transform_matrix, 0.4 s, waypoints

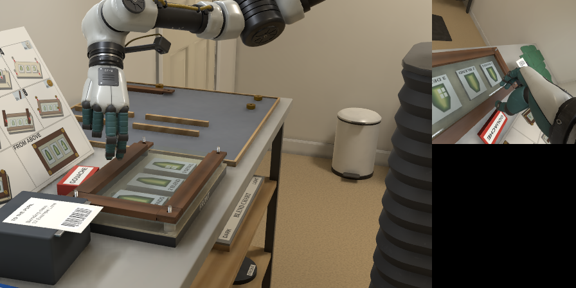R 465 -580 100, 5 -7 -100, 77 64 0, 38, tips 15 21 124, 24 73 125, 6 74 126, -10 40 66, -21 39 60. Base. Camera 1166 -53 434, -85 -40 -35, -43 90 3
matrix: -0.638 0.768 0.054 0.465 0.765 0.640 -0.065 -0.580 -0.085 0.000 -0.996 0.100; gripper: 0.038; thumb: 0.015 0.021 0.124; index: 0.024 0.073 0.125; middle: 0.006 0.074 0.126; ring: -0.010 0.040 0.066; little: -0.021 0.039 0.060
base: 0.000 0.000 0.000

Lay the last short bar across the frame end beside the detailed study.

matrix: -0.500 0.865 0.038 0.376 0.862 0.501 -0.076 -0.681 -0.085 -0.006 -0.996 0.099; middle: 0.007 0.073 0.126; little: -0.021 0.039 0.059
